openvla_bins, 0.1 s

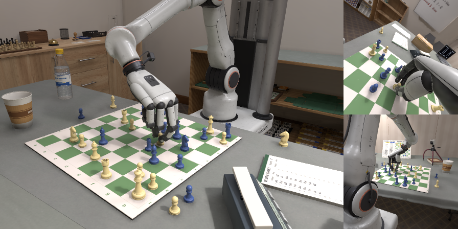R -36 56 839, -1 92 38, 77 25 -58, 11, tips 21 50 177, 34 82 178, 9 84 178, -14 57 94, -30 56 85. Base. Camera 415, 2 -92 -38

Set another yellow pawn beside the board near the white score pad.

128 128 128 128 128 128 3 128 129 128 128 126 128 128 127 128 128 128 128 128 128 128 128 128 128
